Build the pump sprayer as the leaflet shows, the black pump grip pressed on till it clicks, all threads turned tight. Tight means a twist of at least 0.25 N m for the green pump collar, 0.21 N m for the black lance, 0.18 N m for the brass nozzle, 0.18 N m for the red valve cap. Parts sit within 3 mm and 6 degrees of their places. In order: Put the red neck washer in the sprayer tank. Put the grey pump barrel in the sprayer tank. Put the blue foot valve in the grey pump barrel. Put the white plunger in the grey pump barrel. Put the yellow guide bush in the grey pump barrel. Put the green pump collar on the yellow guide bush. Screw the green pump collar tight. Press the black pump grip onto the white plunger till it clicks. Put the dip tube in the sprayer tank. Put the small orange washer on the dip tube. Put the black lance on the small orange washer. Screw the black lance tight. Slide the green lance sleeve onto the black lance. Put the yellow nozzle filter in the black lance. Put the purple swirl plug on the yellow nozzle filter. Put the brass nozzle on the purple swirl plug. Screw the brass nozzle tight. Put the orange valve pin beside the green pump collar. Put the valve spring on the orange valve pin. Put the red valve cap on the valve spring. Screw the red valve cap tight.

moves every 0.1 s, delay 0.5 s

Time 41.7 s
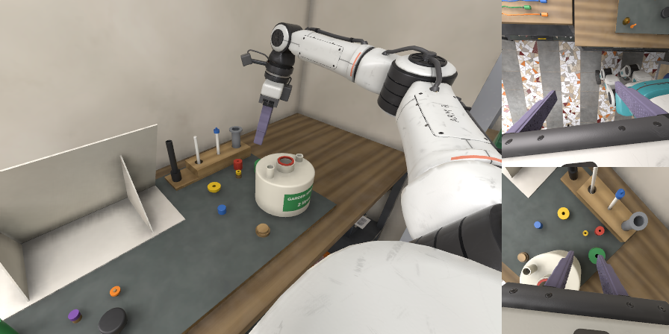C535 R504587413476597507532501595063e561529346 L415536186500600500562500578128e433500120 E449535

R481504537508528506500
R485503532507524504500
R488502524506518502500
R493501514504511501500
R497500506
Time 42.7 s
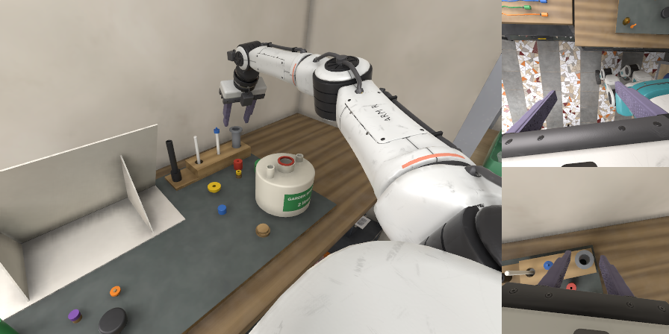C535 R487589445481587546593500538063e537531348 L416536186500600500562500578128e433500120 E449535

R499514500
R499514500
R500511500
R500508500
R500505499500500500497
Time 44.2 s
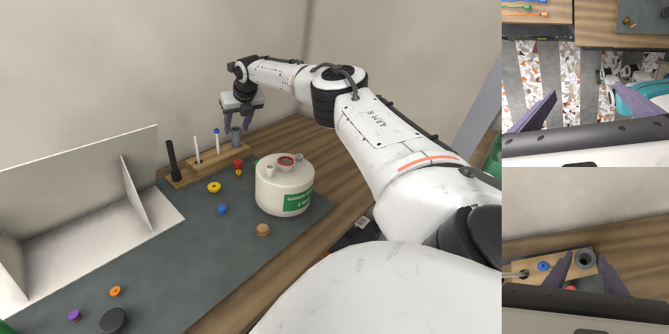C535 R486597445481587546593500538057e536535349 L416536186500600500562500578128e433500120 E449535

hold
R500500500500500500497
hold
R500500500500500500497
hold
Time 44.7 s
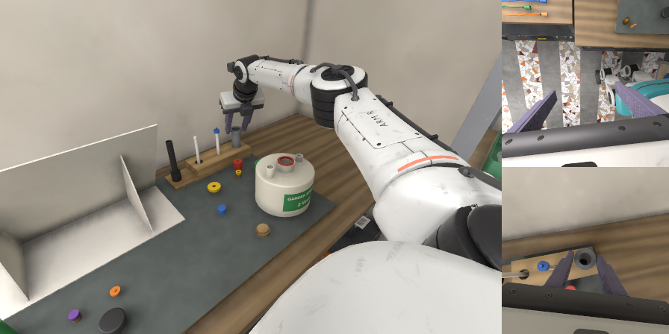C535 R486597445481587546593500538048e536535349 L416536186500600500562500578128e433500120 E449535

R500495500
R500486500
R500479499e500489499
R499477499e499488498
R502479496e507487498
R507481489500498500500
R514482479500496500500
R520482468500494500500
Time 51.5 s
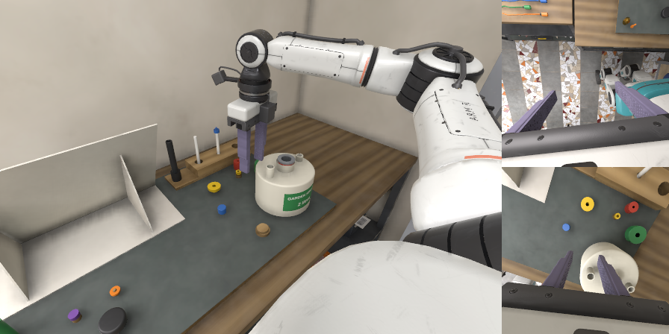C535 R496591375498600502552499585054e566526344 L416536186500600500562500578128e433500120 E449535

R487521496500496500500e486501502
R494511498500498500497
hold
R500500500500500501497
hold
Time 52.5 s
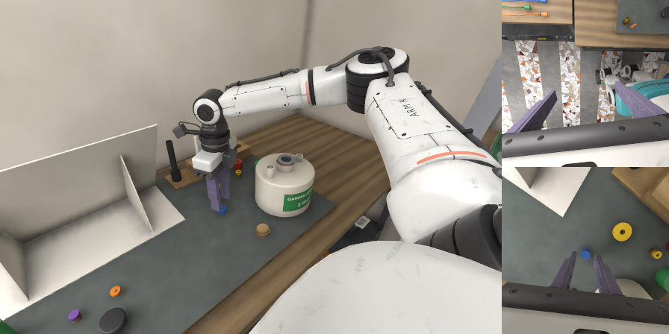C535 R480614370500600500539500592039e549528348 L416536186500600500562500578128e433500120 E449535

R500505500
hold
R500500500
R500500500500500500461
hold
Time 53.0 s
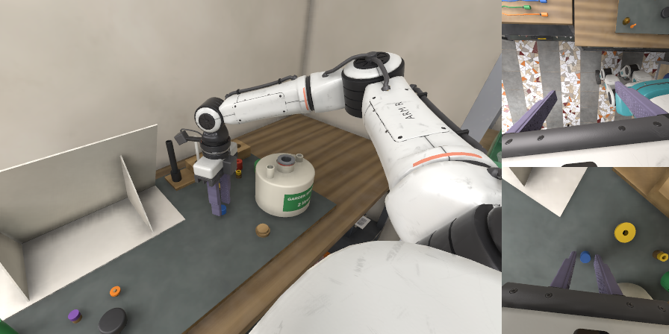C535 R480620370500600500539500592039e548530348 L416536186500600500562500578128e433500120 E449535

hold
hold
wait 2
R500499500
R500491500
R502483501
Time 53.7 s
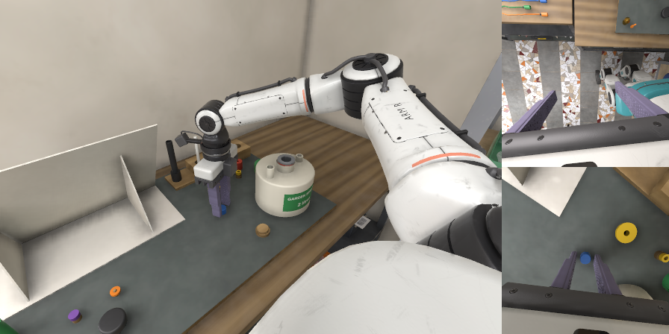C535 R480620370500600500539500592027e548530348 L416536186500600500562500578128e433500120 E449535

R508476504500502500500
R515471507500505500500
R523466510500507500500
R528461513500508500500
R530459514500509500500
R532461515500509499500
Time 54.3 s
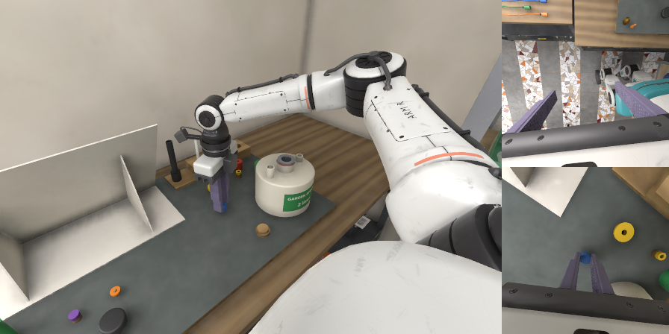C535 R480617370500600500539500592022e549529348 L416536186500600500562500578128e433500120 E449535

R535465517500510499500
R538470519500511499500
R539477519500511499500
R538483518500511499500
R531490515500509499500
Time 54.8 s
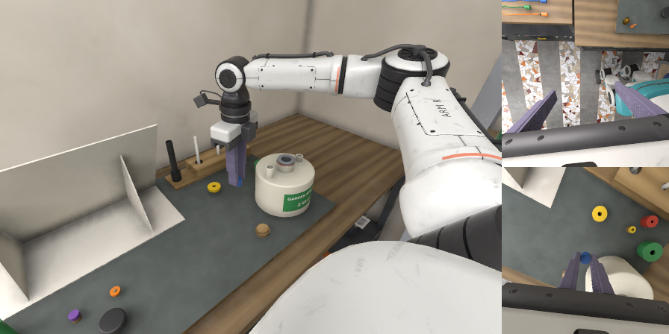C535 R493597376499600500551500586022e562527345 L416536186500600500562500578128e433500120 E449535

R523496511500507499500
R512499506
R503500502500501500500
R500500500
hold
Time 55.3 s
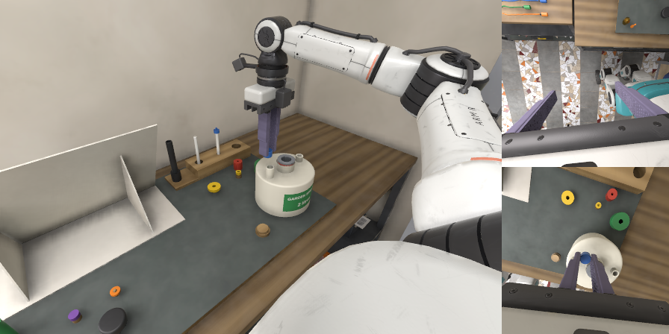C535 R514582386499600500568500573022e574530341 L416536186500600500562500578128e433500120 E449535

R500500499
R504501495
R509502490
R510504490
R508505493
R504505496
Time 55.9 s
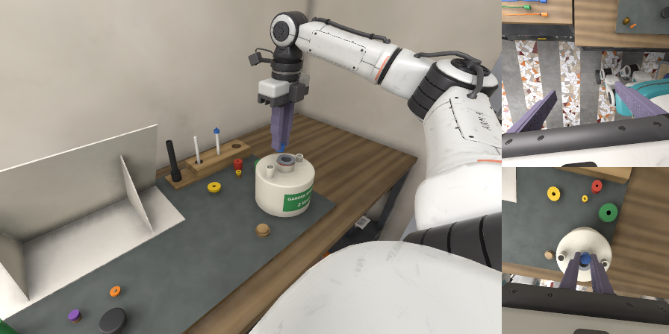C535 R519581388500600500572500570022e575531341 L416536186500600500562500578128e433500120 E449535

R501505498
R500506500
R500506500
R500506500
R500506500
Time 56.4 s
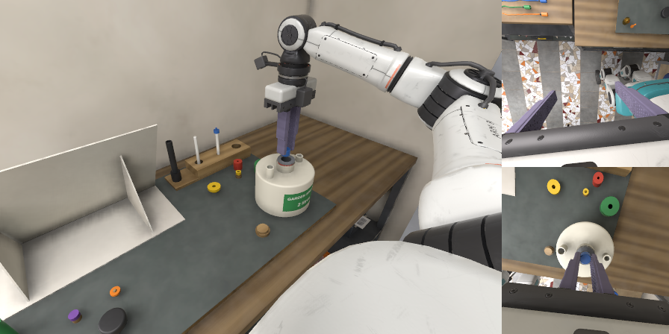C535 R523583385500600501572500570022e580534339 L415536186500600500562500578128e433500120 E449535

R500506500
R500507500
R500509500
R500510500
R500509500
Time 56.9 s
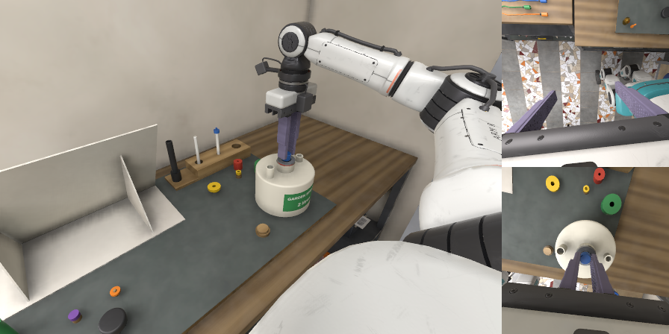C535 R523586384500600500572500570022e580535338 L416536186500600500562500578128e433500120 E449535

hold
hold
R500503500
R500501500500500500510
R500500500500500500508
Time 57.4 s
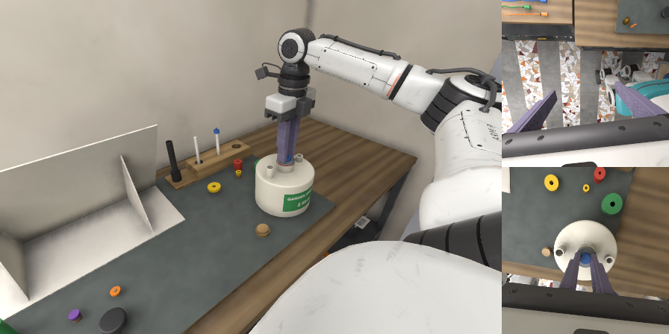C535 R523588385500600501572500570022e581536338 L415536186500600500562500578128e433500120 E449535

hold
hold
hold
hold
R500499501
R500490500
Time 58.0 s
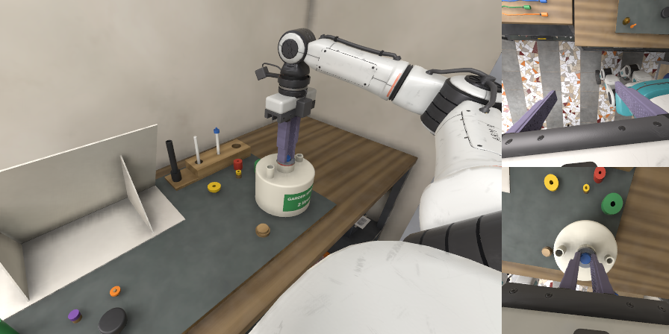C535 R523588384500600500572500570022e581536338 L416536186500600500562500578128e433500120 E449535

R497481501
R484484508502500502500e488486505
R469492516504500504500
R458497522506500505500
R452500525507500506496
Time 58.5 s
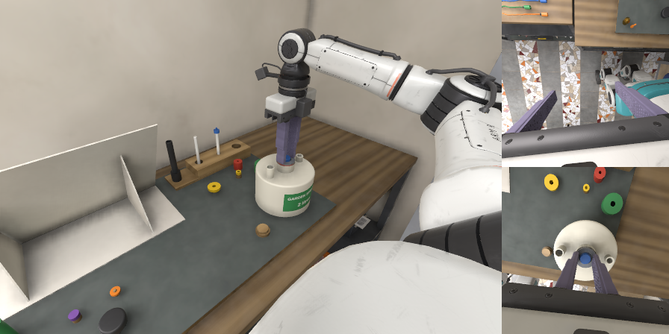C535 R523588384500600500572500570030e581536338 L416536186500600500562500578128e433500120 E449535

R449500526507500507500
R449501526507500508500e469489508
R449501526507500508500e467489507
R449501527508500507500
R448501527508500507500
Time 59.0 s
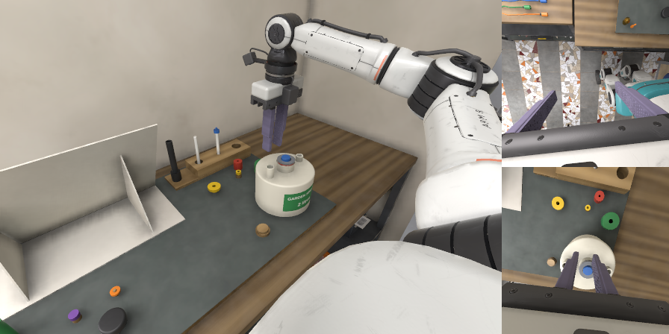C535 R511582390495600505572500570030e573529341 L416536186500600500562500578128e433500120 E449535

R449501526508500507500
R451500525507500507500
R455500523507500507500e464502500
R464500519506500506500e470502499
R475500514504500504500
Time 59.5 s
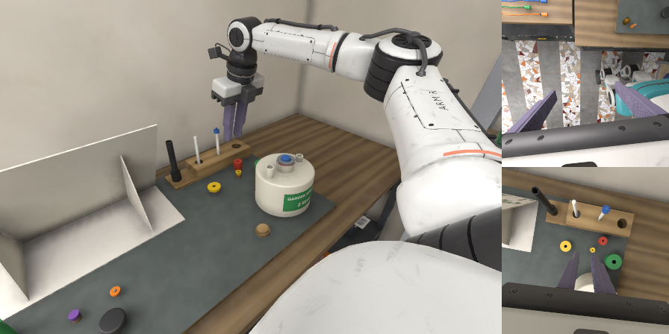C535 R484582405483597518572500570026e554523346 L416536186500600500562500578128e433500120 E449535

R487500507
R496500502501500501500
hold
hold
R501507501
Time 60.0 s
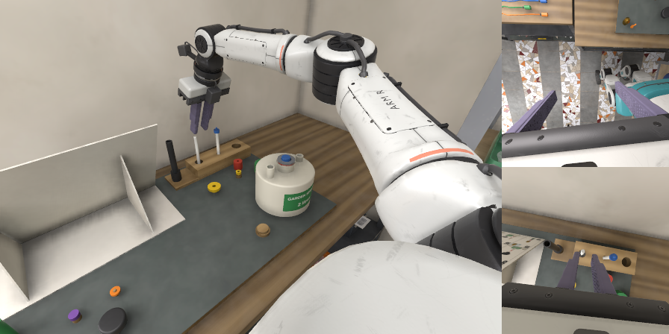C535 R459582417472592529572500570026e533524347 L416536186500600500562500578128e433500120 E449535

R501514501
R501518500
R500517500
R500516500
R500514500
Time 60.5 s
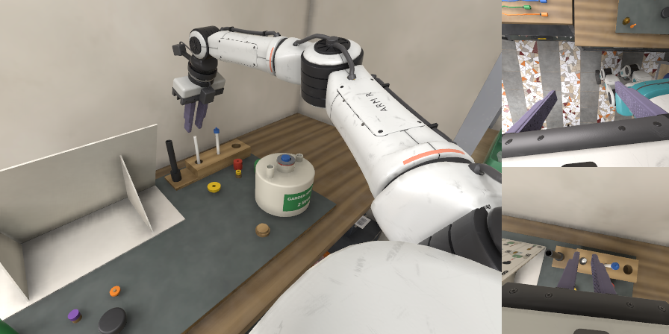C535 R456582419470591530571500570026e530525347 L416536186500600500562500578128e433500120 E449535

R500511500
R500508500
R499504500
hold
hold
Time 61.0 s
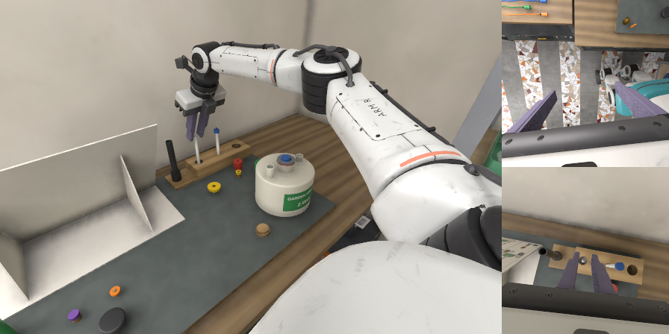C535 R456591419470591530571500570026e531528347 L416536186500600500562500578128e433500120 E449535

R500500500500500500474
hold
hold
hold
hold
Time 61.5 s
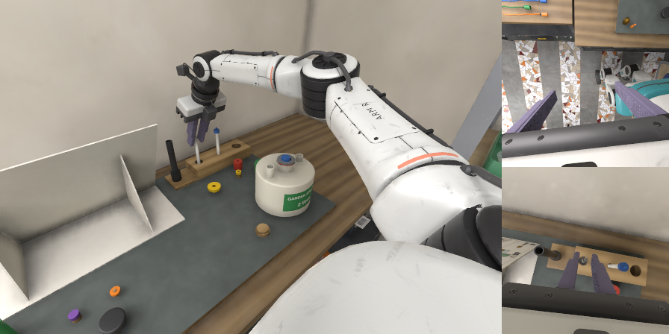C535 R456594419470591530571500570026e531530348 L416536186500600500562500578128e433500120 E449535

hold
R500499500
R500491500
R500483500
R500479500
R501480499e499488498
R506481497
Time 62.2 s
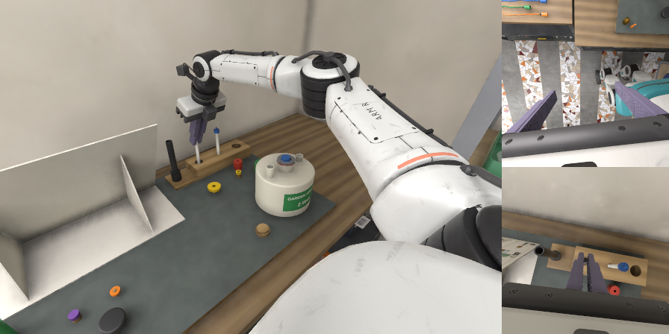C535 R456595419470591530571500570009e531530348 L416536186500600500562500578128e433500120 E449535

R512482494500499500500
R525482489
R536482483500498500500
R543481479500497500500
R545481477499497500500
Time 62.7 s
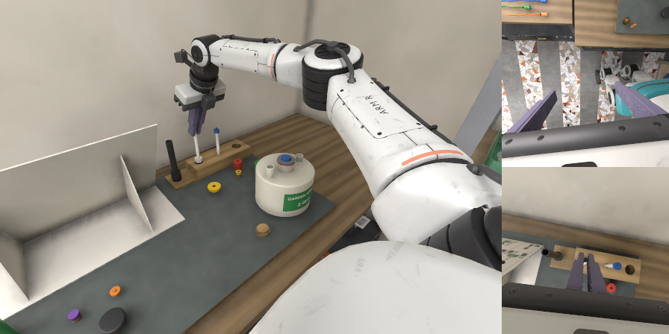C535 R456585418470591530571500570009e531526347 L416536186500600500562500578128e433500120 E449535

R545480477499497500500e550505490
R545480478499497499500e545507488
R545481478499497499500
R545481478499498499500
R546480477499498499500
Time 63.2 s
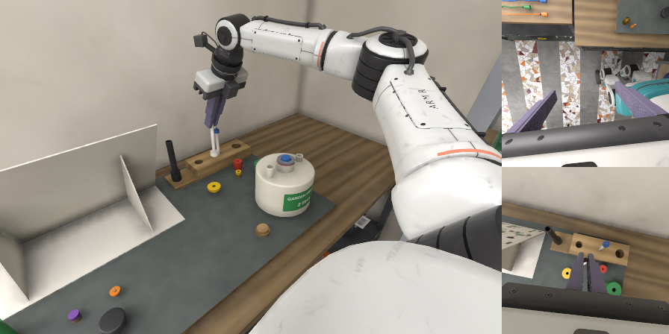C535 R473575410469590530569499572009e551523346 L415536186500600500562500578128e433500120 E449535

R545480478499497499500
R543482479499497500500
R540484480499498499500
R533489484499498499500
R523494489
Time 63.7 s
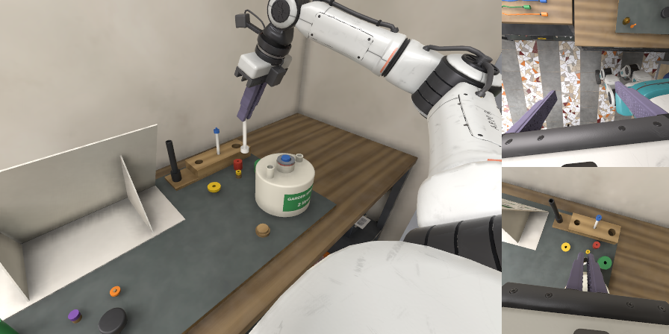C535 R497564398468590529565500576009e576529340 L416536186500600500562500578128e433500120 E449535

R512498494
R504500498
hold
hold
R505502496
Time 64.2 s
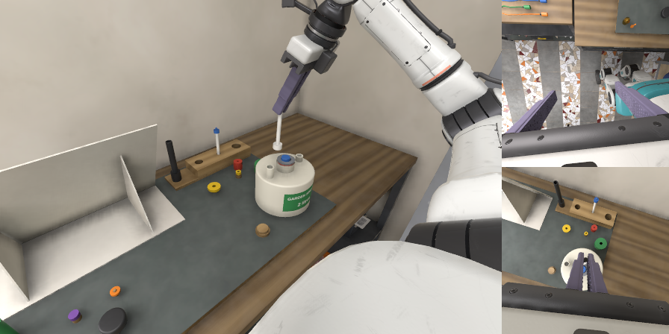C535 R518556388466590527562500578009e588540334 L416536186500600500562500578128e433500120 E449535

R510505493
R508508495
R503510498500499500500
R500510500
R500509500
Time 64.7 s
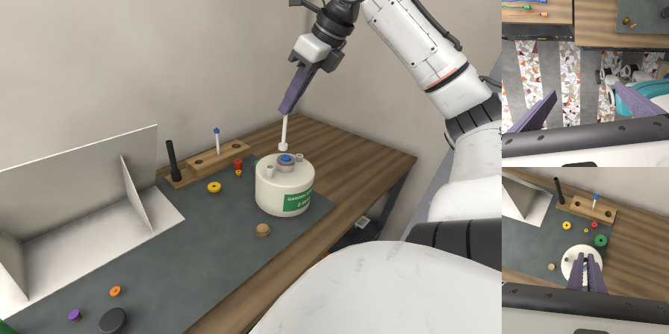C535 R520556387467591526562500578009e589541333 L416536186500600500562500578128e433500120 E449535

R500508500e500507499
R500508500
R500511501
R500512501
R500512501
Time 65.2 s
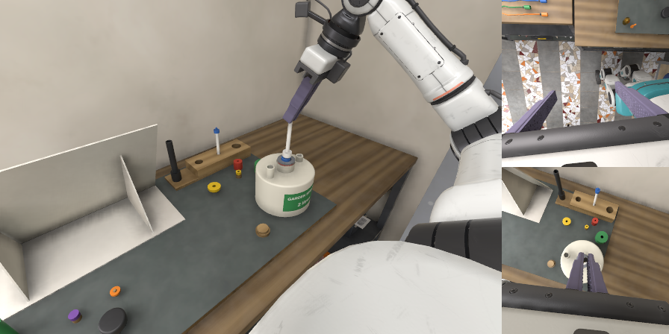C535 R523561385467590526561500579009e592545330 L416536186500600500562500578128e433500120 E449535

R500512500
hold
R500510501
hold
hold
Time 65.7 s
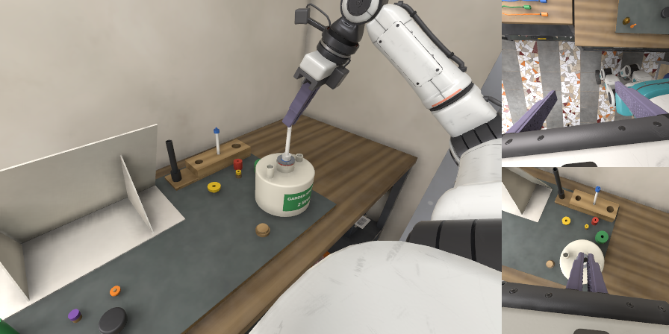C535 R523563385466590527561499579009e592548330 L416536186500600500562500578128e433500120 E449535

R500518501
R500525501
R501530502
R501531502
R501531502
R501531502
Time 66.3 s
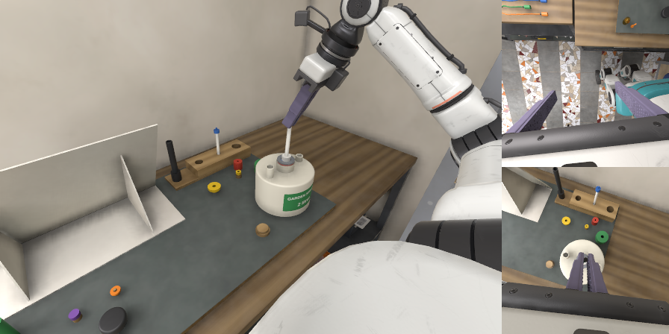C535 R522563385466590528561499579009e592548330 L416536186500600500562500578128e433500121 E449535

R501532502
R501532502e503511494
R501529501
R501527501
R501526501
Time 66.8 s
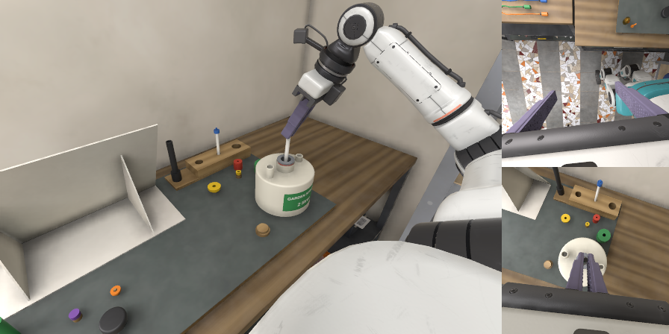C535 R522571385466590528561499579009e595552328 L416536186500600500562500578128e433500121 E449535

R501523501
R501519501
hold
hold
R501509502
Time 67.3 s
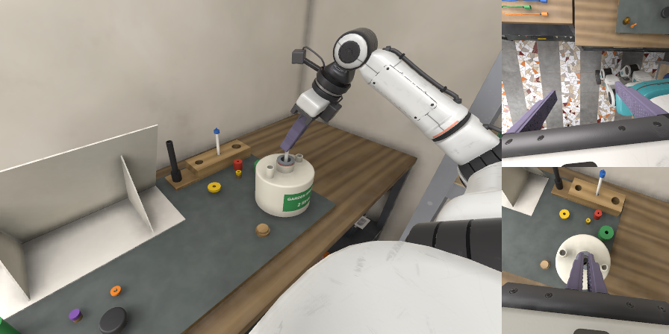C535 R522580385465590528561499579009e596556325 L415537186500600500562500578128e433500121 E449535

R501502502498501499510
R501501501498501499509
hold
hold
R500498501
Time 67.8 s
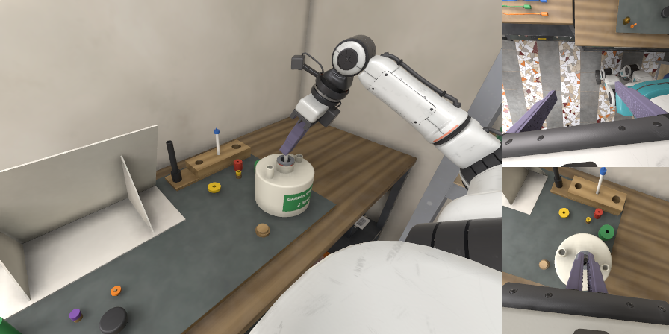C535 R522582386465590528561499579009e597556324 L416537186500600500562500578128e433500121 E449535

R500489501
R499479500
R496475500500500499500
R491480501499500498500
R477498504496500496500
